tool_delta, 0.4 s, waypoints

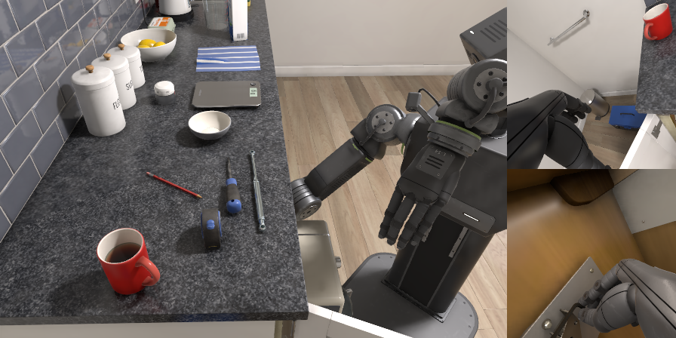R -175 818 430, 25 32 -91, -97 4 -25, 0, tips 13 31 104, 20 42 106, 5 45 106, -8 35 48, -18 35 44. L 221 405 378, 0 100 0, 69 0 72, 81, tips 13 10 103, 18 -89 104, 3 -90 105, -11 -90 102, -24 -88 86. Camera 1133, 0 64 77, 100 0 0

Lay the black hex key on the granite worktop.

R500507499500500500499t501508497i500499499m500498499r500499501l500500500 L500500500500500500500
